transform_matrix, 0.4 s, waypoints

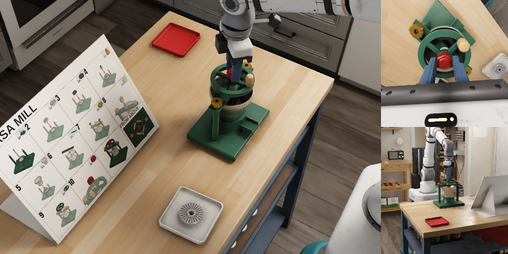R 535 -14 214, 0 0 -100, -71 70 0, 30. Base. Camera 142 834 1116, 33 -55 -77, -86 -52 0
matrix: -0.705 -0.709 0.001 0.535 -0.709 0.705 0.003 -0.014 -0.003 0.001 -1.000 0.214; gripper: 0.030
base: 0.000 0.000 0.000

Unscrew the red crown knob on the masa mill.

matrix: 0.121 -0.993 0.004 0.536 -0.993 -0.121 0.004 -0.013 -0.003 -0.005 -1.000 0.214; gripper: 0.018
